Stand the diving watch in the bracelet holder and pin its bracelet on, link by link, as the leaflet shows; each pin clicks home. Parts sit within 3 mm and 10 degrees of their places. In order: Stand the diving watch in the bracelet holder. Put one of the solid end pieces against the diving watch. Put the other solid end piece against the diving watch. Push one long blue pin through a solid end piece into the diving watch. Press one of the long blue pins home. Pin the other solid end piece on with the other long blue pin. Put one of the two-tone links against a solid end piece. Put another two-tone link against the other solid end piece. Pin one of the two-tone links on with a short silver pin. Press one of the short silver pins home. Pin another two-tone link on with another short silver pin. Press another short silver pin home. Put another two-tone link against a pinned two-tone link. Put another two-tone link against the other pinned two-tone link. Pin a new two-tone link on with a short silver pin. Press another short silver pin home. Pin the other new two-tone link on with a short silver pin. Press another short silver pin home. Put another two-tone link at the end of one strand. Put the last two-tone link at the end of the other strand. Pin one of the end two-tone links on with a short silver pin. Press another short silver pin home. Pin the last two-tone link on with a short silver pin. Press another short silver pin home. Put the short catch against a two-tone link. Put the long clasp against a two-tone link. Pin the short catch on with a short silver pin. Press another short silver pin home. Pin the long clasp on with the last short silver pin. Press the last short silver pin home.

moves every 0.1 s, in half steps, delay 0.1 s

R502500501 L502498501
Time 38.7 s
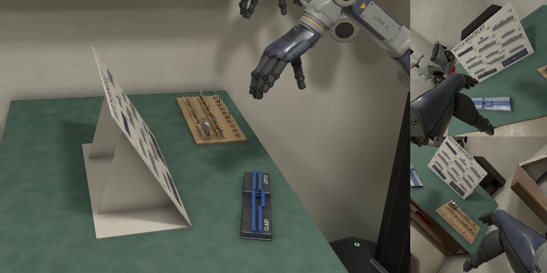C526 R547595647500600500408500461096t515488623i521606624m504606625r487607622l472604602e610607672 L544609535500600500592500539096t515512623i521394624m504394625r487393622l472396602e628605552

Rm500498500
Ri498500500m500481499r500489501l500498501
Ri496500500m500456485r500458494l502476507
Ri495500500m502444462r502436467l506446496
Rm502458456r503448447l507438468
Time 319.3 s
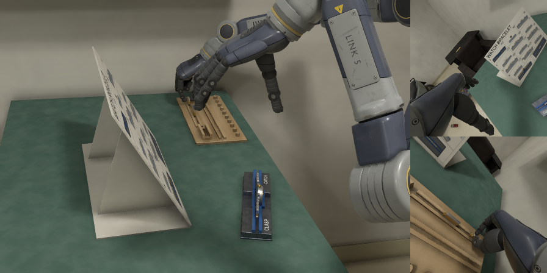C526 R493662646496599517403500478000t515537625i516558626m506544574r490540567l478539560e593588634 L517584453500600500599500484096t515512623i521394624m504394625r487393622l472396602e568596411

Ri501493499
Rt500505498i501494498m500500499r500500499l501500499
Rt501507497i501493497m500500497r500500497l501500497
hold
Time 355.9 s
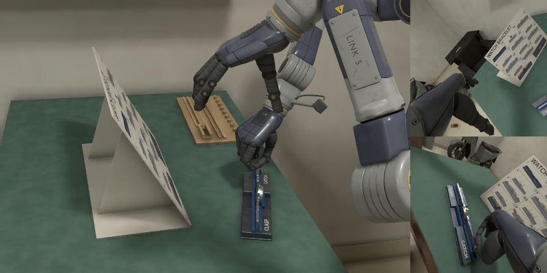C526 R535658530498600500424498435000t517539606i519551608m507543568r490541561l479540555e573582620 L517584453500600500599500484096t515512623i521394624m504394625r487393622l472396602e568595411

R501520502
R501518502
R501512502
R502500501t500503499i500498500
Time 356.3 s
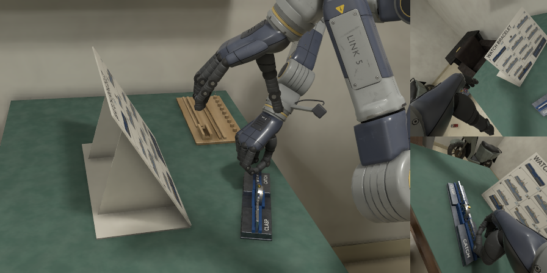C526 R535661530498600500424499435000t517539605i519551607m507543568r490541561l479540555e574585620 L517584453500600500599500484096t515512623i521394624m504394625r487393622l472396602e568596411

Rt500501500i500499500
Rt500499500i500501500
Rt500497500i500502500
Rt500496500i500504500
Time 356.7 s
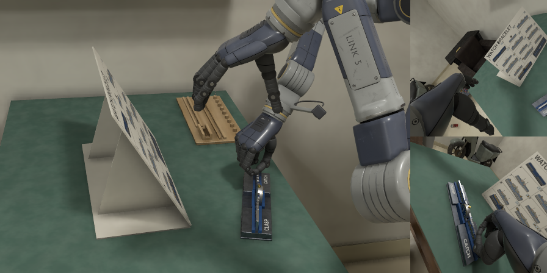C526 R535661530498600501424499436000t517538606i519551608m507543568r490541561l479540555e574585620 L517585453500600500599500484096t515512623i521394624m504394625r487393622l472396602e568595411

Rt500495501i499505500
Rt500498500
Ri499505500m500500502r500500502l500500502
hold
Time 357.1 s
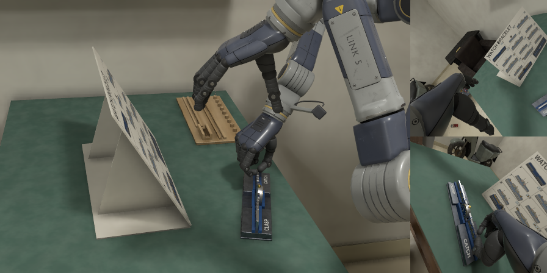C526 R535661530498600501424499436001t517534606i519557607m507543568r490541561l479540555e574585620 L517584453500600500599500484096t515512623i521394624m504394625r487393622l472396602e568595411

Rm500500505r500499504
R502498501m500499503l500500502
R502492501m500500502r500500502
R502486501m499501502r500500502l500500502
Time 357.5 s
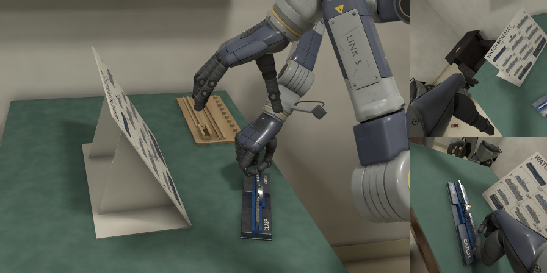C526 R535661530498600501424499436002t517534606i518560608m507543573r490540565l478540557e574584620 L517584453500600500599500484096t515512623i521394624m504394625r487393622l472396602e568595411

R495488495
R490492489e485488488
R492500490l500499501
R495508495
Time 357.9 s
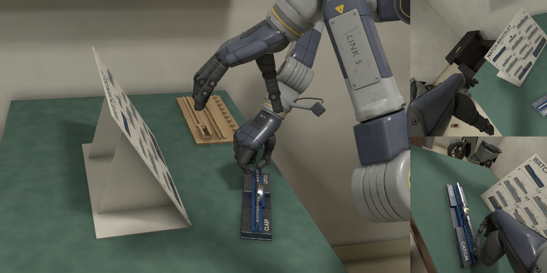C526 R533659529498600501424499436002t517534606i518560608m506544574r490540566l478540559e571582618 L517584453500600500599500484096t515512623i521394624m504394625r487393622l472396602e568595411

R501514498l501499501
R502516501
R501514502
R501514502t501498502
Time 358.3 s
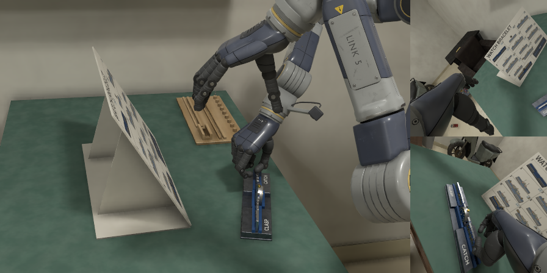C526 R533661528498600501424499436002t517535605i518560608m506544574r490540566l479539560e571584618 L517584453500600500599500484096t515512623i521394624m504394625r487393622l472396602e568595411

R501506502
R502498501t502497504
R502492501t501497504
R502490501
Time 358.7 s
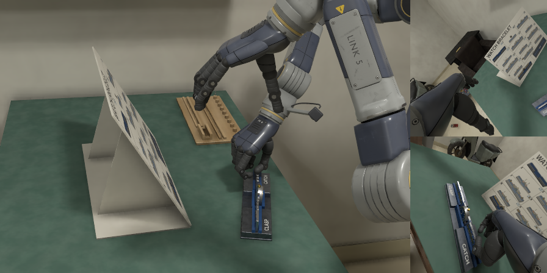C526 R533661528498600501424499436002t517535605i518560608m506544574r490540566l479539560e571584618 L517585453500600500599500484096t515512623i521394624m504394625r487393622l472396602e568596411

R501492502t500498502
Rt500500499
Rt500501499
hold
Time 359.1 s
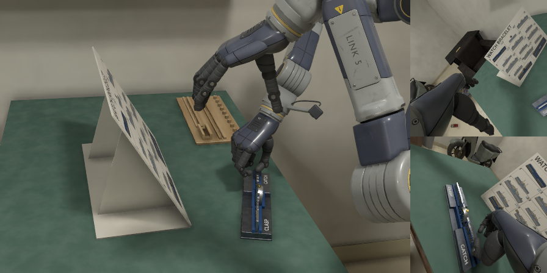C526 R533660528498600501424499436004t518533607i518560608m506544574r490540566l479539560e571584618 L517584453500600500599500484096t515512623i521394624m504394625r487393622l472396602e568595411

R502498501
R502490501
R503480505
R501472521500506500500
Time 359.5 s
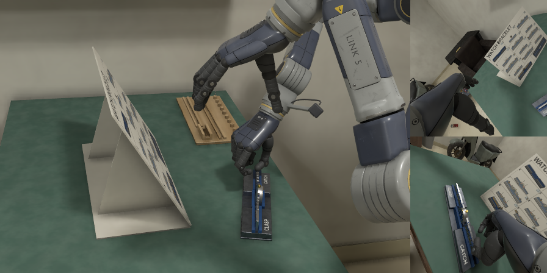C526 R533658529498600501424499436003t518533607i518560608m506544574r490540566l479539560e571582619 L517584453500600500599500484096t515512623i521394624m504394625r487393622l472396602e568595411

R496472538500512500500e516474525
R493478566500520500500e533478538
R491488589500526500500e549484548
R488494600500530500500e559490551
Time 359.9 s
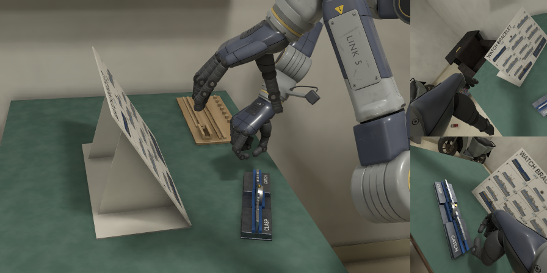C526 R531653542498600501415499447003t518533607i518560608m506544574r490540566l479539560e579578627 L517585453500600500599500484096t515512623i521394624m504394625r487393622l472396602e568595411

R487498604502532501500e560490547
R487498604502534501500e560492541
R487500604500532500500e557490534
R487500604500532500500e552486528
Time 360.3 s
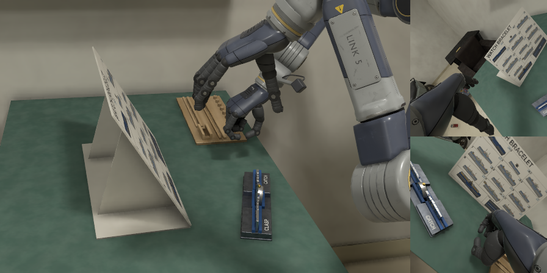C526 R528653565498600502405499469003t518533607i518560608m506544574r490540566l479539560e592576636 L517584453500600500599500484096t515512623i521394624m504394625r487393622l472396602e568595411

R489500605502532501500
R487498604502532501500
R487498604500532500500
R487498604501532498500e536486514
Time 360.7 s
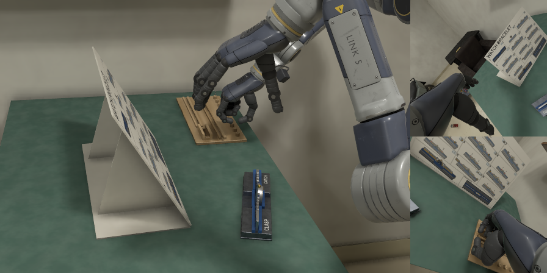C526 R524653587499600502400499493003t518533607i518560608m506544574r490540566l479539560e604574641 L517584453500600500599500484096t515512623i521394624m504394625r487393622l472396602e568595411

R487500604501534498500e527486509
R487500604502534501500e521492506
R487498604502532501500e521494506
R487498602500532500500e515494504
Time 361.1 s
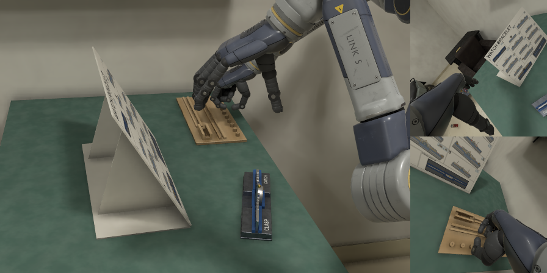C526 R521653610500600503402500518003t518533607i518560608m506544574r490540566l479539560e610572643 L517584453500600500599500484096t515512623i521394624m504394625r487393622l472396602e568595411

R487498604500532500500e508494502
R485498604502532501500e502498501
R485498604502532501500e498502499
R487500602500532500500e492504498
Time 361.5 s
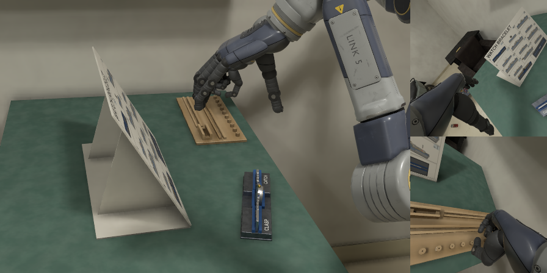C526 R518653631501600503408500539003t518533607i518560608m506544574r490540566l479539560e611571643 L517584453500600500599500484096t515512623i521394624m504394625r487393622l472396602e568595411

R487500602500532500500e488504497
R488500598502532501500e483508495
R488504590502530501500e477512494
R491512572500522500500
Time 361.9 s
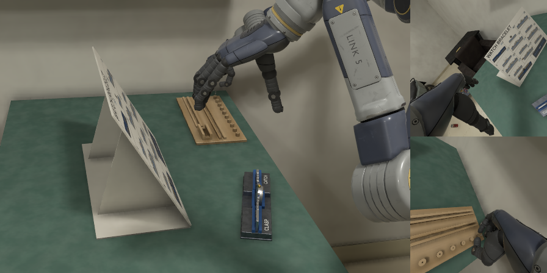C526 R515654653502600502420500560003t518533607i518560608m506544574r490540566l479539560e609572643 L517584453500600500599500484096t515512623i521394624m504394625r487393622l472396602e568595411

R495520548500516500500
R500522525502508501500
R500520506
R502510501502500501500
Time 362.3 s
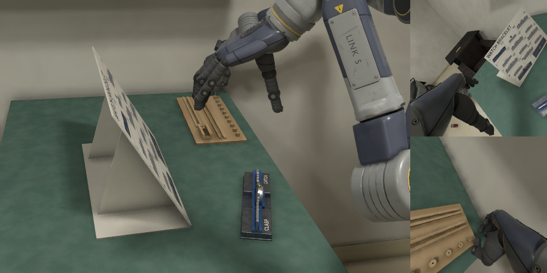C526 R514659662502600502426500567003t518533607i518560608m506544574r490540566l479539560e606576641 L517584453500600500599500484096t515512623i521394624m504394625r487393622l472396602e568595411

R502504499
hold
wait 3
R502496499
R501496496
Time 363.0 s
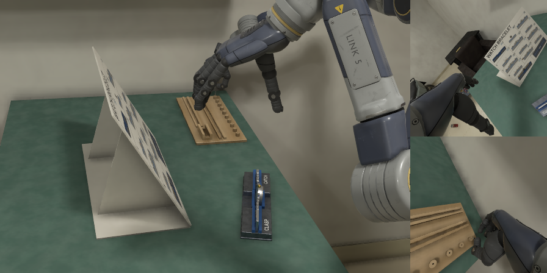C526 R514659662502600502426500567003t518533607i518560608m506544574r490540566l479539560e606577641 L517584453500600500599500484096t515512623i521394624m504394625r487393622l472396602e568595411

hold
hold
hold
R504504501
R504510501
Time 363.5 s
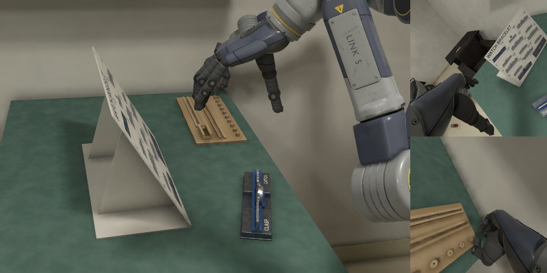C526 R514659661502600503426500567003t518533607i518560608m506544574r490540566l479539560e606577641 L517584453500600500599500484096t515512623i521394624m504394625r487393622l472396602e568595411

R504514499
R504514499
R504514499
R502510499
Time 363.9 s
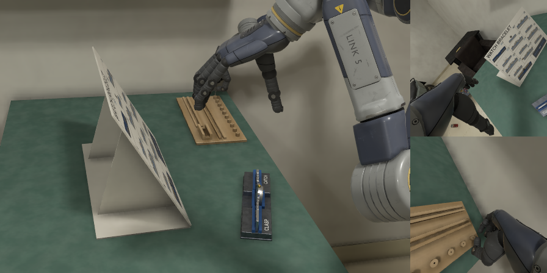C526 R514662662502600503426500567003t518533607i518560608m506544574r490540566l479539560e605579641 L517584453500600500599500484096t515512623i521394624m504394625r487393622l472396602e568595411

R501504498
hold
hold
Rt499504499i500496500
Ri501495500
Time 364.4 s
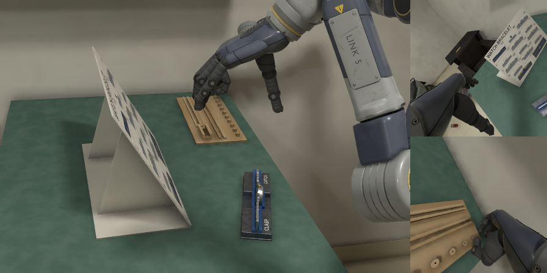C526 R514664662502600502426500567003t518533607i518560608m506544574r490540566l479539560e605580641 L517584453500600500599500484096t515512623i521394624m504394625r487393622l472396602e568595411

Rt500504500
Ri500495500
Rt500502500i500495500
hold
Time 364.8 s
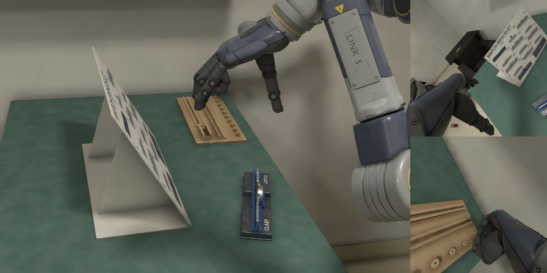C526 R514664662502600502426500567000t517537607i519555608m506544574r490540566l479539560e605580641 L517584453500600500599500484096t515512623i521394624m504394625r487393622l472396602e568595411

Rt500503500
Rt500501499i500498499
Rt501503497i501496497m500500498r500501498l500501498
Rm500500497r500500497l500500497
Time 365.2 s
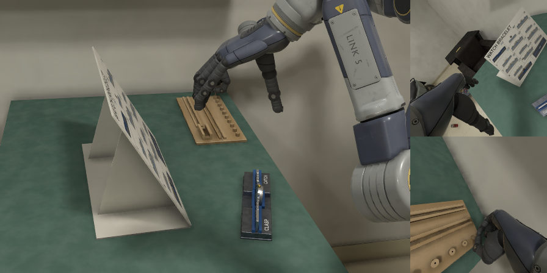C526 R514663662502600503426500567000t517539606i519553608m506544574r490540566l479539560e605580641 L517584453500600500599500484096t515512623i521394624m504394625r487393622l472396602e568595411

Rt501503498i501496498m500500497
Rm500500497r500500497l500500498
R502490499m500500497l500501498e494490500
R502482499r500501498
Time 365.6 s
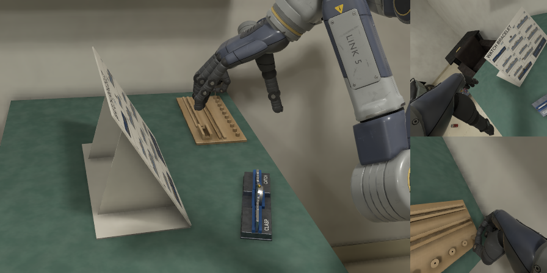C526 R514663662502600503426500567000t518539606i520551607m506544571r490540563l479539557e605580641 L517584453500600500599500484096t515512623i521394624m504394625r487393622l472396602e568595411

R501472498
R503464497
R504452486500498500500
R504448468500494500500e507466506
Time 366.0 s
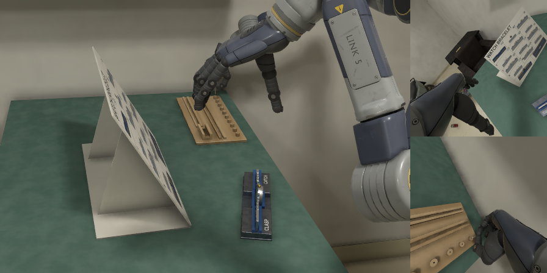C526 R514658662502600503426500567000t518539606i520551607m506544569r490541561l479540555e606576642 L517584453500600500599500484096t515512623i521394624m504394625r487393622l472396602e568595411

R508456440500488500500e511468505
R511468414500482500500e507474504
R511482397500480500500e506486502
R512494392501478498500e498496501
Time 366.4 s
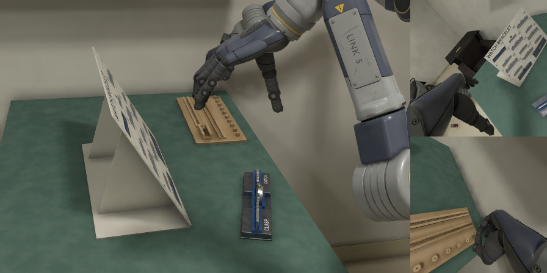C526 R515649649502600503421499561000t518539606i520551607m506544569r490541561l479540555e609569643 L517584453500600500599500484096t515512623i521394624m504394625r487393622l472396602e568595411

R513498390498478499500e488500497
R513502390498478499500e485504496
R510496391500478500500e479502494
R513500390500478500500e475508493
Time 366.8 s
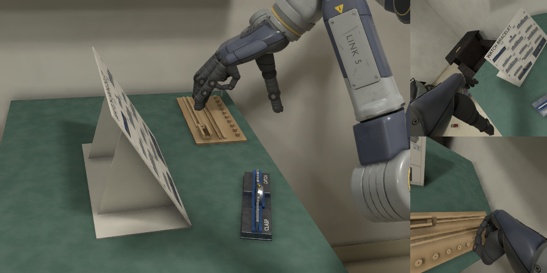C526 R518648623501600503411500545000t518539606i520551607m506544569r490541561l479540555e607569642 L517584453500600500599500484096t515512623i521394624m504394625r487393622l472396602e568595411

R513500390498478499500e468512489
R513500390498478499500e464510488
R512498392500478500500e453510481
R512498392500478500500e450512478
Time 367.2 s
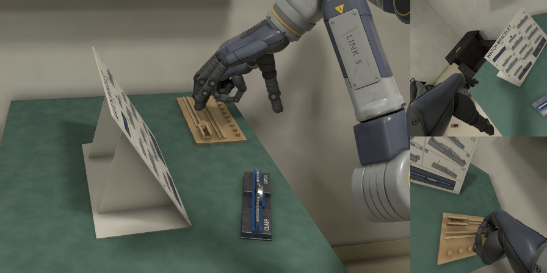C526 R520648602501600503405500532000t518539606i520551607m506544569r490541561l479540555e602570641 L517584453500600500599500484096t515512623i521394624m504394625r487393622l472396602e568595411

R513498390500478500500e447514475
R513500390500478500500e442516470
R512500392498478499500e439516463
R512498392498478499500
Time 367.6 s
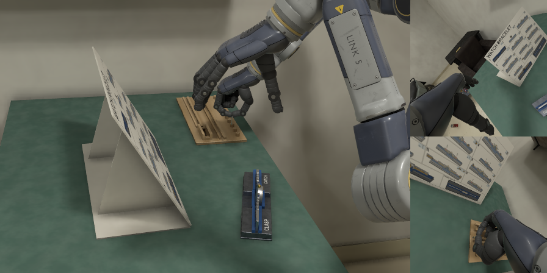C526 R523648575500600504401500513000t518539606i520551607m506544569r490541561l479540555e587574633 L517585453500600500599500484096t515512623i521394624m504394625r487393622l472396602e568595411

R512498392500478500500
R512498392500478500500e436516446
R512498392500478500500e435510439
R512498392500478500500e439510434
